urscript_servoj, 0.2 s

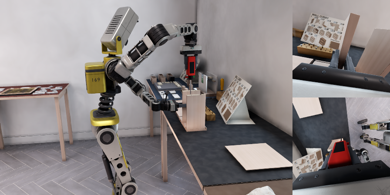R joints 139 34 -124 85 -51 92 135, 459 -201 1221, 1 0 -100, -100 8 -1, 42. L joints 42 18 -88 94 -49 -71 99, 516 -9 940, 99 -14 -2, -14 -99 0, 16. Torso joints 465. Base. Camera -107 -1569 1432, 21 94 -25, 97 -22 -3
servoj([2.4283, 0.5909, -2.1618, 1.4868, -0.8969, 1.6004, 2.3478]) # right
rq_move(158) # right
servoj([0.7281, 0.3084, -1.5367, 1.6368, -0.8578, -1.2466, 1.7314]) # left
rq_move(219) # left
set_torso([0.465])
set_base([0.000, 0.000, 0.0000])

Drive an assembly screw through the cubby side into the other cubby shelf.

servoj([2.4315, 0.5912, -2.1606, 1.4869, -0.8957, 1.6033, 2.3485]) # right
rq_move(181) # right
servoj([0.7262, 0.3079, -1.5399, 1.6319, -0.8824, -1.2496, 1.7415]) # left
rq_move(254) # left
set_base([0.000, 0.000, -0.0001])
